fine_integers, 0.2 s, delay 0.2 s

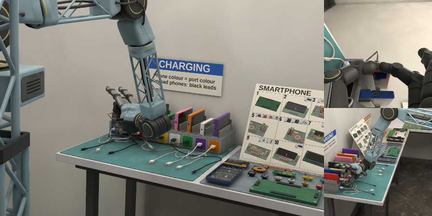R 829 -160 103, 70 71 -3, 7 -3 100, 5, tips 0 -16 159, 30 95 176, 0 12 161, -30 94 177. Camera -938 -542 495, 97 10 -20, 12 -99 5
82869,-15987,10259,8078,17890,17909,452,0,-1597,15858,3034,9459,17592,0,1185,16067,-3035,9391,17681

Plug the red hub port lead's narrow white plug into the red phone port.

83480,-16140,10005,7812,17858,18022,0,0,-270,14991,3034,9504,17589,0,-968,14653,-3034,9381,17689
